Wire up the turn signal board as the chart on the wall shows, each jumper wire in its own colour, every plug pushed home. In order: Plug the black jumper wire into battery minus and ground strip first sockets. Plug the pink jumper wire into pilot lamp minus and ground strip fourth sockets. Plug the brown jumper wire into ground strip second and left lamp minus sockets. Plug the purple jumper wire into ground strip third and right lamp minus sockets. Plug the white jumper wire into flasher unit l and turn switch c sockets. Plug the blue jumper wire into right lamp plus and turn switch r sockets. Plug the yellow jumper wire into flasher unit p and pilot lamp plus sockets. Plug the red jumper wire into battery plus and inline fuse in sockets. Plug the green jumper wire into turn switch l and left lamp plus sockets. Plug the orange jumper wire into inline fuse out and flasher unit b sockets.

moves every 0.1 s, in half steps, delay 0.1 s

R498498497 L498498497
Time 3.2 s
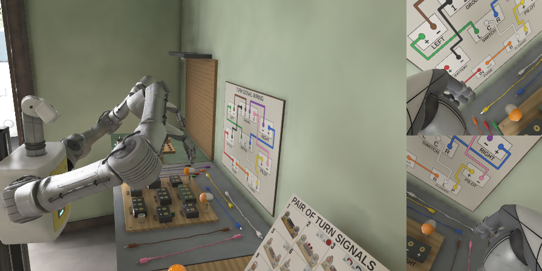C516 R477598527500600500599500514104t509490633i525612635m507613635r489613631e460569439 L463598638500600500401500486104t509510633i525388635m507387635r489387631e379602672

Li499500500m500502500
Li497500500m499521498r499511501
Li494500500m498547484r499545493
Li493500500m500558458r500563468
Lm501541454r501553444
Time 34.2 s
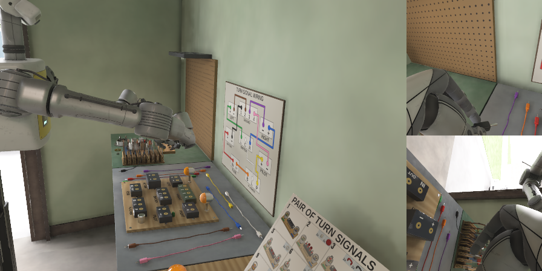C516 R464614610519570568404500527014t515529634i516571635m507547580r489543571e464555490 L441608670535591479446501416000t517461634i517439635m507451568r489453560e319568674

R491500519 L443434470505538511500t501483494
R491500519 L446434470507538510500t500483494
R491500519 L452432468507538510500t500483494
R493500520 L467430465509538508500t500483494
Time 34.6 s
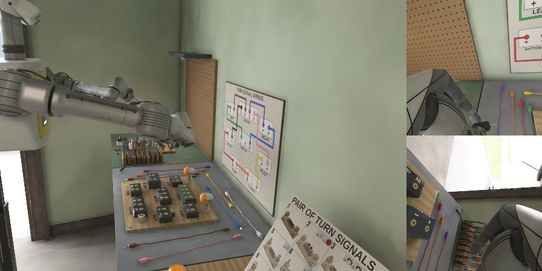C516 R462614614519570568404500527014t515529634i516571635m507547580r489543571e462556494 L429595664523595477426501433000t517461634i517439635m507451568r489453560e309543677

R493500520 L486426461509538508500t500482493
R491502522 L508424460509536508500t500482493
R494502522 L525424459509534506500t500482493
R491500519 L531434465508530504500t500483494e546442501
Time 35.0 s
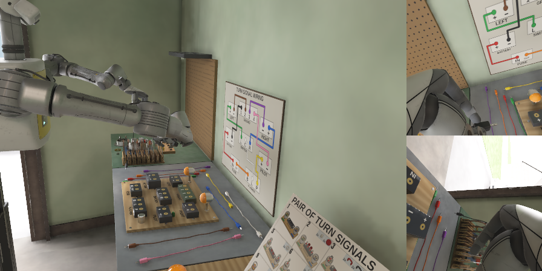C516 R461615619519570568404500527014t515529634i516571635m507547580r489543571e461557499 L427581656511597479411500454000t517461634i517439635m507451568r489453560e313522677

R493498515 L531444472507524502500t500483494e543506511
R492500513 L531450472506522501500t500486495i503514495e549556519
R492500516 L540448466507526502500t499492498i501508498e571572522
R491502519 L551442458510532503500t499493498i501507498e594568520
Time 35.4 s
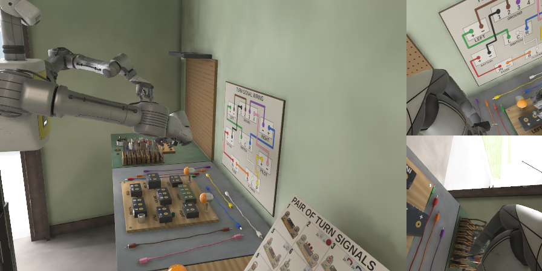C516 R460615623519570568404500527014t515529634i516571635m507547580r489543571e459557503 L434570651506598482404500471000t517461634i518438635m507451568r489453560e323527679

R493500520 L561442451511536502500t499494498
R493502520 L563448447513536501500t499493498
R491500519 L561456448512536499500t499493498
R490500517 L557462449512534499500t499492497
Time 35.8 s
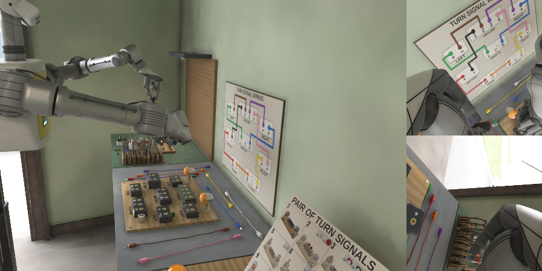C516 R459616628519570568404500527014t515529634i516571635m507547580r489543571e457558508 L446560642500599490400500496001t516462634i518438635m507451568r489453560e345536681

R491498514 L548470457510530497500t499492497
R492498513 L540476463509526498500t499492498
R494498509 L529484472506520498500t499493498
R496498505 L520488480504514499500t499493498
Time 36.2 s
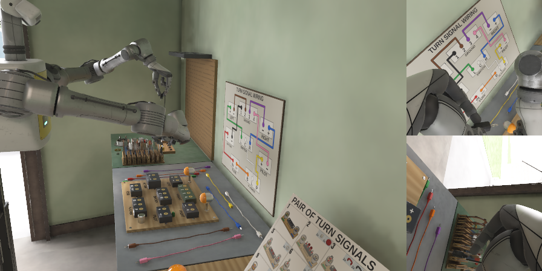C516 R458616632519570568404500527014t515529634i516571635m507547580r489543571e456559512 L456554634499600497402500517001t517462634i518438635m507451568r489453560e360538678

R496498501 L509492488t499492498
L502494493502502499500t499492498
Lt499492498
Lt499492497
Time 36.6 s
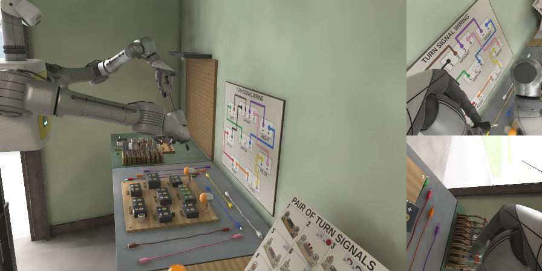C516 R457616633520570568404500527014t515529634i516571635m507547580r489543571e455559512 L459554632499600498402499522001t517462634i518438635m507451568r489453560e363538678

Lt499492497
Lt499493497
Lt499493498
Lt499493498
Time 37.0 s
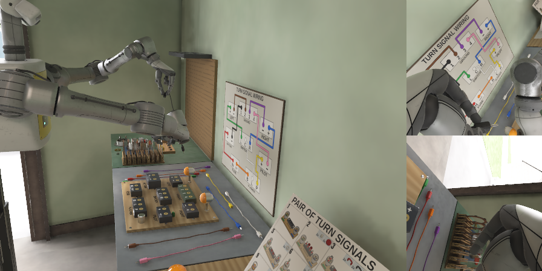C516 R457616633520570568404500527014t515529634i516571635m507547580r489543571e455559512 L459554632499600498402500522001t517462634i518438635m507451568r489453560e363538678

Lt499492498
Lt500492498
L498498497t500492498
Lt500492498
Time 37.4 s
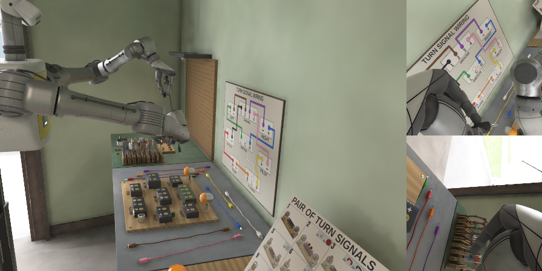C516 R457616633520570568404500527014t515529634i516571635m507547580r489543571e455559512 L458554632499600498402500522001t517462634i518438635m507451568r489453560e363538678

Lt500492498
Lt500492498
Lt500493498
Lt500493497
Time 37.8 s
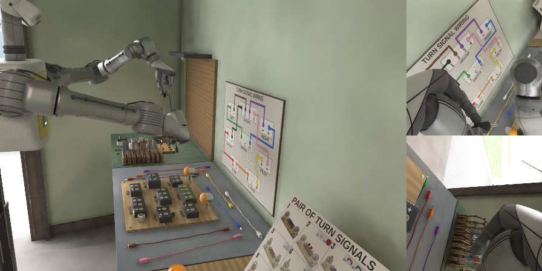C516 R457616633520570568404500527014t515529634i516571635m507547580r489543571e455559512 L458554632499600498402500522001t517462634i518438635m507451568r489453560e363538678

Lt500492497
Lt500492498
Lt500493498
Lt500493498
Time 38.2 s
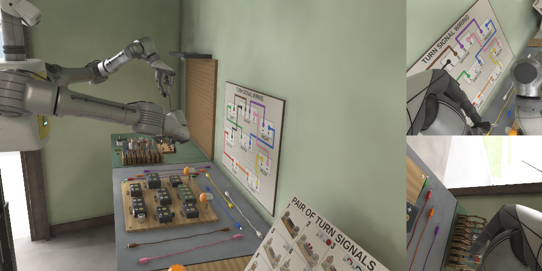C516 R457616633520570568404500527014t515529634i516571635m507547580r489543571e455559512 L458554632499600498402500522001t517462634i518438635m507451568r489453560e363538678

Lt500492498
Lt500492498
Lt500492498
Lt500493498
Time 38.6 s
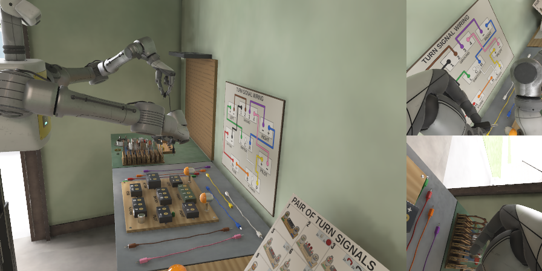C516 R457616633520570568404500527014t515529634i516571635m507547580r489543571e455559512 L458554632499600498402500522001t517462634i518438635m507451568r489453560e363538678

Lt500493498
Lt500492498
Lt500492498
Lt500492497
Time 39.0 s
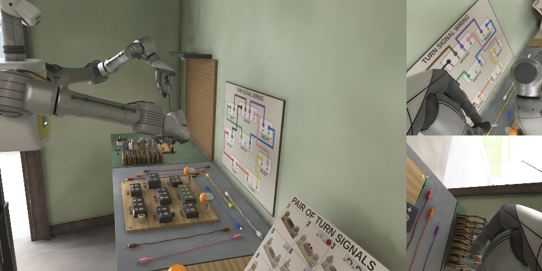C516 R457616633520570568404500527014t515529634i516571635m507547580r489543571e455559512 L458554632499600498402500522001t516462634i518438635m507451568r489453560e363538678

Lt500493497
Lt500493497
Lt500493498
Lt500493498
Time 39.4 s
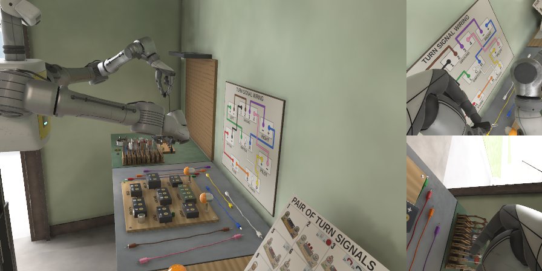C516 R457616633520570568404500527014t515529634i516571635m507547580r489543571e455559512 L458554632499600498402500522001t517462633i518438635m507451568r489453560e363538678

Lt500493498
Lt500492498
Lt500492498
Lt500492498
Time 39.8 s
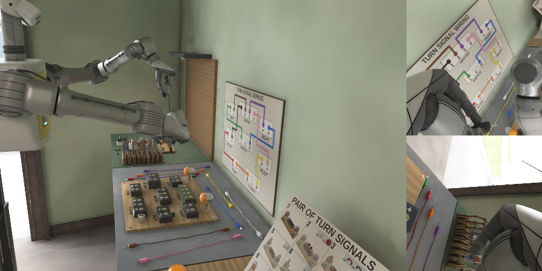C516 R457616633520570568404500527014t515529634i516571635m507547580r489543571e455559512 L458554632499600498402500522001t517462634i518438635m507451568r489453560e363538678

Lt500493498
Lt500493498
Lt500493498
Lt500493498
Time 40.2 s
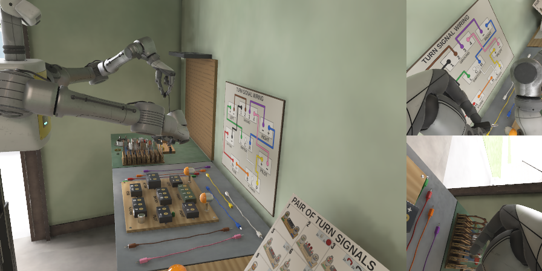C516 R457616633520570568404500527014t515529634i516571635m507547580r489543571e455559512 L458554632499600498402500522001t517462634i518438635m507451568r489453560e363538678

Lt500493498
Lt500493498
Lt500493498
R499500498 Lt500493498
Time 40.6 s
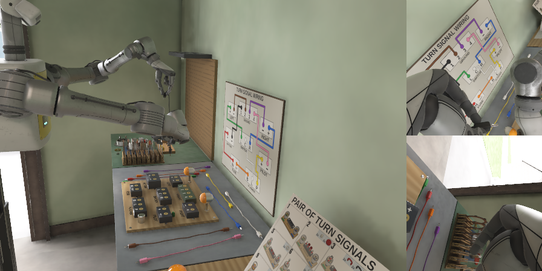C516 R457616633520570568404500527014t515529634i516571635m507547580r489543571e455559512 L458554632499600498402500522001t517462634i518438635m507451568r489453560e363538678

R502506503 Lt500493498
R505512511497498500500 Lt500493498
R511522519 L498498497t500493498
R512528526497498500500 Lt500493498
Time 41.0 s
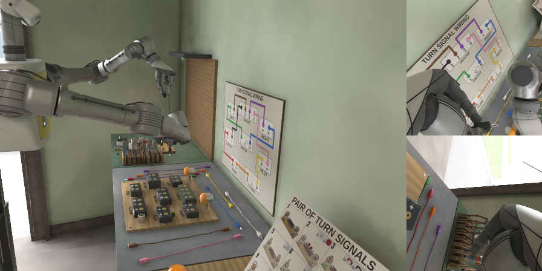C516 R459619635519571568404500526014t515529634i516571635m507547580r489543571e452561517 L458554632499600498402500522001t517462634i518438635m507451568r489453560e363538678

R510532527497498500500 Lt500493498
R506528525 Lt500493498
R504522519e449518555 Lt500493498
R502516513t500502500i500500501e454514549 Lt500493498
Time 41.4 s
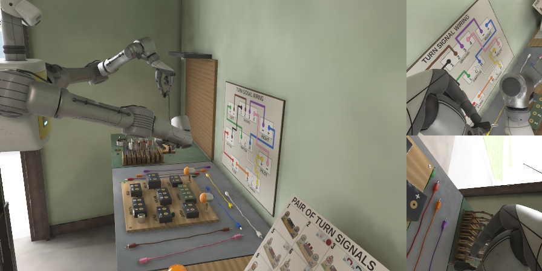C516 R461626641517572567403500525014t515529634i516571635m507547580r489543571e443566528 L458554632499600498402500522001t517462634i518438635m507451568r489453560e363538678

R500508507t501505500i500497500e461512538 Lt500493498
R497504502i500496500e470512527 Lt500493498
R499498498t500504500i500494500 Lt500493498
Rt500504500 Lt500493498
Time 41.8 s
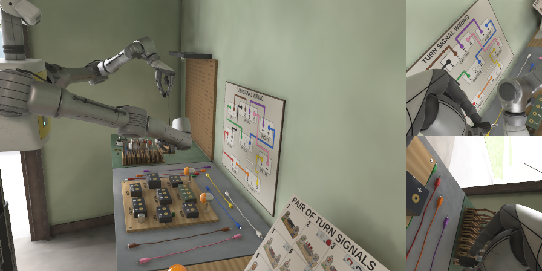C516 R462628643518572567403501525007t516534634i517568635m507547580r489543571e438567533 L458554632499600498402500522001t517462634i518438635m507451568r489453560e363538678

Ri501495500 Lt500493498
Rt501504500i501494500 Lt500493498
Rt501504500i501494500 Lt500493498
Rt500499500i500498500
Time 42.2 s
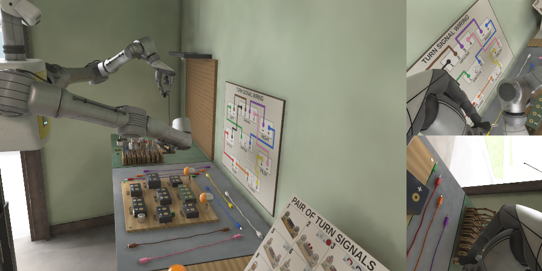C516 R462628643518572567403501525002t516537635i517563636m507547580r489543571e438567533 L458554632499600498402500522001t517462634i518438635m507451568r489453560e363538678

Rt501509498i501490497m500500499r500500499
Rt502517494i503483493m500500496r500500497
R497496490t503523492i504478491 L498504494502502499500
R503496483500504500500t502522492m500500497r500500497 L498514491504504499500
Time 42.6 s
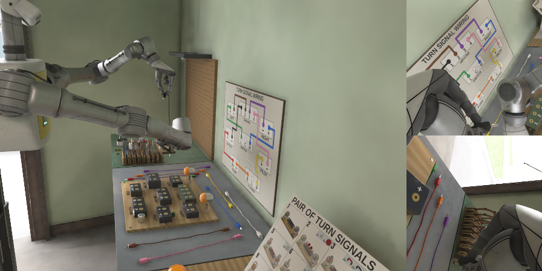C516 R462628643518572567403501525000t517538634i518561636m507547577r489543569e438567533 L458554632500600499403500522001t517462634i518438635m507451568r489453560e363538678

R509496476500508500500t502521492m500500497r500500497 L498530487510506497500
R518496467500510500500t502521492m500500497r500500497 L497546482515508497500
R526496458500512500500t502521492m500500497r500500497 L495566476520512493500
R532496452500516500500t502520493i502479491m500500497r500501497e543484446 L494582472524516492500
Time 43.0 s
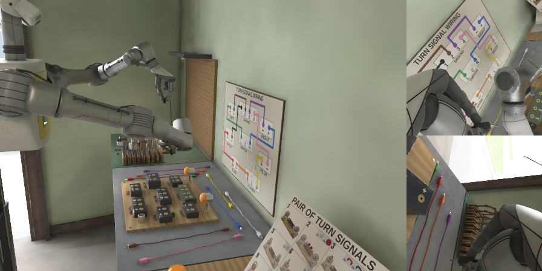C516 R466628638523572565405501532000t517539634i519561636m507547574r489543565e447565524 L458564630503600508404500528001t517462634i518438635m507451568r489453560e363543677

R537496448501520502500t502520493m500500497r500501497 L495594469527520490500t500492498i501509497
R540496446500520503500t502520493m500500497r500501497 L495598469529520489500t500493498i500508497
R541496445498520501500t502521492m500500497r500501498 L494600468531520488500t500493498
R541496445498520501500t502521492m500501497r500501498 L494600468529518486500t500492498i501507497
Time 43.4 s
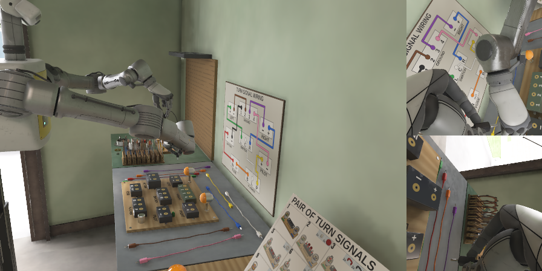C516 R475627627532573561411500546000t517539634i518561636m507547570r489545562e455561510 L458584625513595527409500541001t516462634i517439635m507451568r489453560e362555676

R541496445498520501500t502521492r500502499 L494602468528520484500t500492498
R541496445498520501500t502520493 L493602470528520484500t501490497i502509497
R541496448500520500500t502520493 L493600470528520484500t500491497i501508497
R539500449501520502500t502520493 L491600472525518484500t500493498i501507498
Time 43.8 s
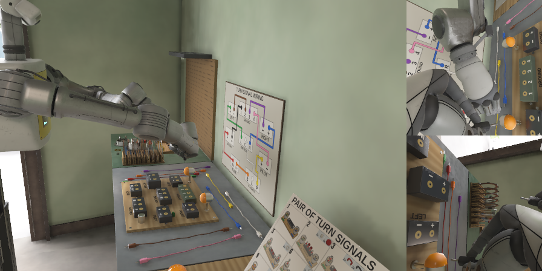C516 R485627616540573555419500558000t517539634i518561636m507548568r489547560e461559499 L458605619528586543416500554001t517462634i518438635m507451568r489453560e360572671

R532506452500518503500t502521492 L491596474524516485500t500491497i501510497
R521514457498514501500t502521492 L486590478519514486500t501489496i502511496
R507526465500510500500t502521492 L481584481515510489500t500491498i501510497
R495538474500508500500t502520493 L475578483510508493500t500493498i501507497
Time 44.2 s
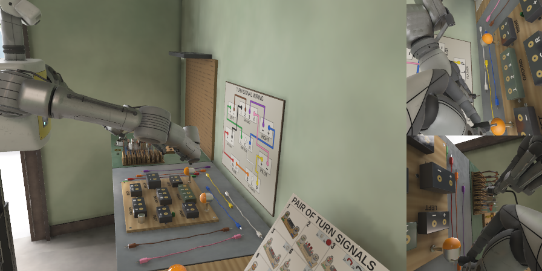C516 R490630607545574550426500567000t517539634i518561636m507548568r489547560e462560491 L456624615540576551421500562001t517462634i517439635m507451568r489453560e353587665

R483548480t502520493 L474568485t500493498i501507498
R475554486t502520493 L472562489503502498500t500492498
R473550490t501520493 L473554490t500493498e475524486
R477542492t501521492 L477544492t500493498e480518490
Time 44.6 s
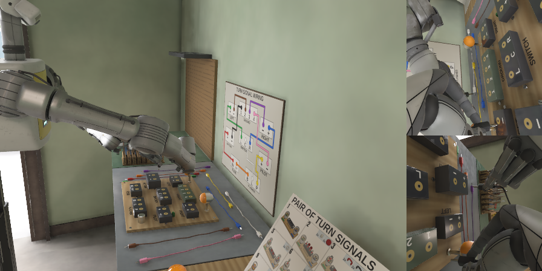C516 R486641605545574549427500568000t517538634i518561636m507548568r489547560e460568489 L450638613543574552423500564001t517462634i517438635m507451568r489453560e345595661

R482532493t501521492 L482532493t500493498
R488522494t501521493 L488522494t500493498
R492510496t501520493 L492510496t500493498
R495502496t501520493 Lt500493498
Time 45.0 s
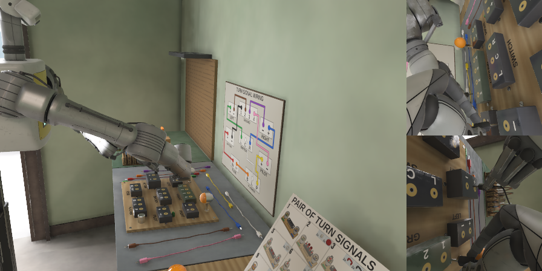C516 R483647604546574549427500568000t517539634i518561636m507548568r489547560e458572488 L448643613543574552423500564001t517462634i517438635m507451568r489453560e342598660

Rt501521492 Lt500493498
Rt501521492 Lt500493498
Rt501521492 Lt499493498
R499500498501500502500t500518493i502481492 L499502498t499494498
R502506499506500505500t500517494i502482493 L496506501499500498500t499494498i501506498
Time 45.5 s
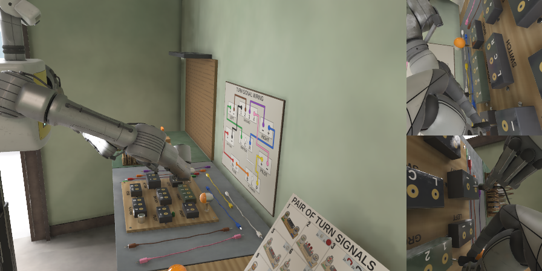C516 R483647604545574549427500568000t517539634i518561636m507548568r489547560e458573488 L448643613543574552423500564001t516462634i517438635m507451568r489453560e342598660

R502510499508500507500t500516495i503483494 L494510502t499495498m500500501r500501501
R500510497505500506500t500516495i503484494 L494508502499500498500t499495498i501505498
R499508498t500515495 L496508501t499495499m500500502
R498508497503502500500t500515495i503485494 L496508498t499495499r500500501
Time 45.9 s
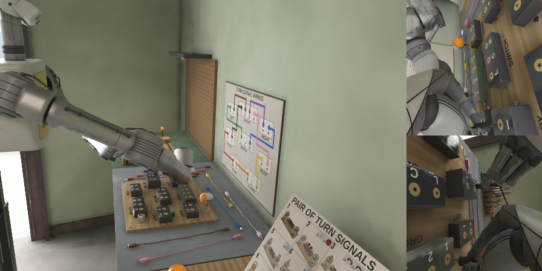C516 R484649604542574552427494568000t516538634i518561636m507548568r489547560e456578488 L447645613543574551423501564001t516463634i517438635m507452568r489454561e340598659

R498506497t499515495 L496508495t499495499
R496506495t500515495 L497506492t499495499i500504499m500501501r500500501
R496504495t499514495 L495504494t499495499
R496504495t499514496i501486495 L496504495t499495499m500500501
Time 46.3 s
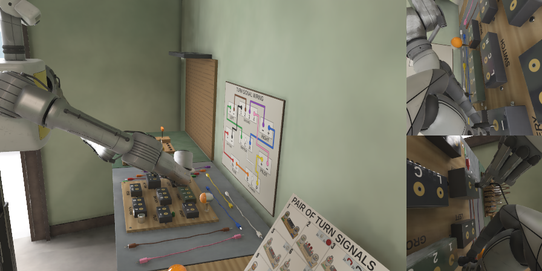C516 R483651604543574552427493568000t516538634i519561636m507548568r489547560e455580488 L447647613543574551423501564001t516463634i517438635m507452570r489454562e339599658

Rt499514496 L498504497t499495499
Rt499514496 L498502497t499495499r500501501
Rt499514495 Lt499494498i501506498
Rt499514495 Lt499493498i501507498m500500499r500500499
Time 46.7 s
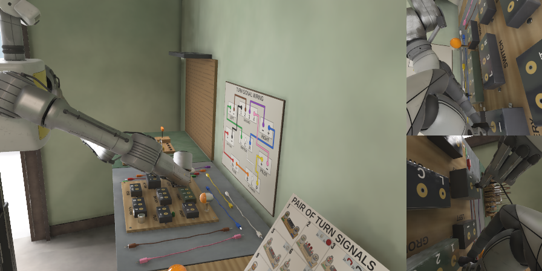C516 R483651604543574552427493569001t516538635i518561636m507548568r489547560e455580488 L446648612543574551423501564001t516462634i517438635m507452571r489455563e339600658

Rt499514495 Lt500491497i502509497m500500498r500499498
Rt499514496 Lt500490497i502510497
Rt499518494i503482493 Lt500485495i502515495
R498502497t501529488i505472486m500500501r500500501 L499500498t501475490i504525489
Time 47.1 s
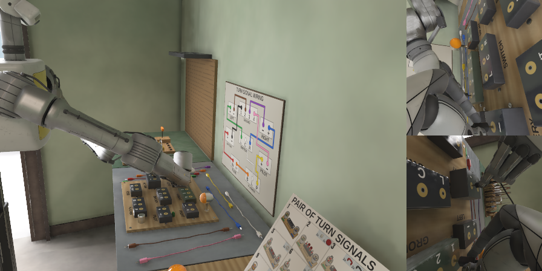C516 R483651604543574552427493569000t516538634i518561636m507548568r489547560e455580488 L446648612543574551423501564000t517462634i518438635m507452569r489454561e339600658

R498504497t502534484i506467482 L500504500t503469486i506530485
R498506497t502534484i506467482r499500500 L500506500t502472488i505527487
R499508498t502534484m500500499r500500499 L500510500t502469485i505529484m500499499r500499499
R499512498t501533485 L500512500t502470485i506530484
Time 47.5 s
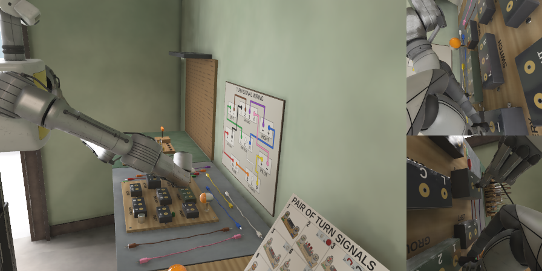C516 R483652604543574552427493568000t517539634i518560636m507548569r489547561e454581488 L446648612543574551423501564000t517461634i518439635m507452569r489454561e339600658

R499514498t501533485 L500514500t502470486
R499518498t501533485 L501516502t502470486
R499518498t501533484 L502518503t502470486
R499516498t501533484 L502518503t502470486i506529485
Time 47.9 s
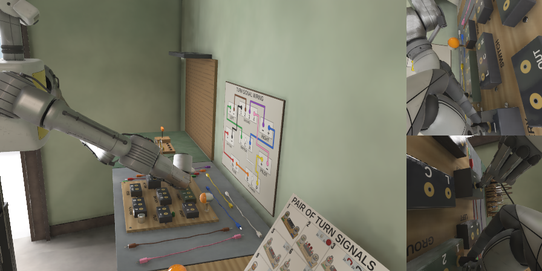C516 R483654604543573553427493568000t517539634i517560635m507548568r489547560e453582489 L446650613544574551423501564000t517461633i517439635m507451568r489453560e339601657

R500518500t501533484 L500518503498500501500t502470486
R500518500t504534485 Lt504470486
Rt504534485 Lt503470486
Rt504534485 Lt503470486
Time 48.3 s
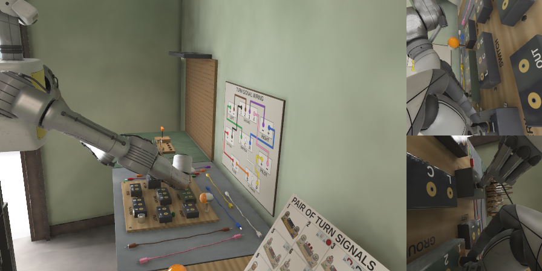C516 R483654604543573553427493568000t517539634i517560635m507548568r489547560e453583489 L446651613544574551423502564000t517461633i517439635m507451568r489453560e338601657

Rt504534485 Lt503470486
Rt503524490i505476489 Lt502478492i504521491
R499508498t500507498i501493498 L501508502t500493498i501506498
R499502498t500499500i500501500 L501504502t500501500i500499500
L501502502
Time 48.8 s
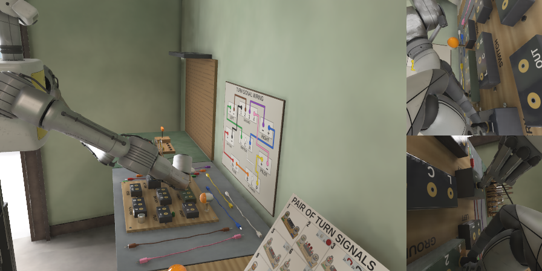C516 R483655604543574553427493568002t516537634i517561636m507548568r489547560e453583489 L446651613543575551423502564001t516462634i517438635m507451568r489453560e339601657

R499496498 L500496500
R494486492t500500499i500500499 L492486493t500500499i500499500
R488474484t500497500i500503500 L487476485t500503500i500497500
R479462475t499493499i499508499m500500502r500498504 L479464475t499507500i499492500m500500502r500502503
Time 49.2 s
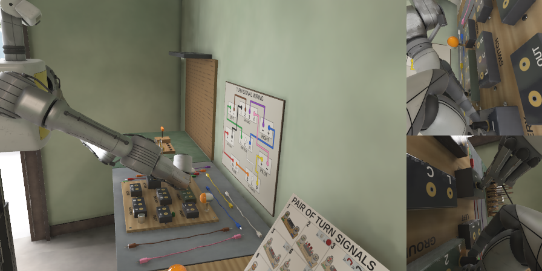C516 R483653603543574552428493569004t516536634i517563635m507548568r489547560e455581486 L446649612543575551423502564004t516464633i517436635m507451568r489453560e338601657

R476454468t499491500i499512499m500499508r500497507 L476454468t498510501i499488500m500502507r500501505
R474452467t498490500i499512500m500500506r500497507 L474450467t498509500m500501505r500501506
R475454469t499494501m500497506r500499506 L476452471t499506500m499501507r500501506e511494505
R479464475i500503501m500498504r500500504 L481464477m499499504r500501505e512494503
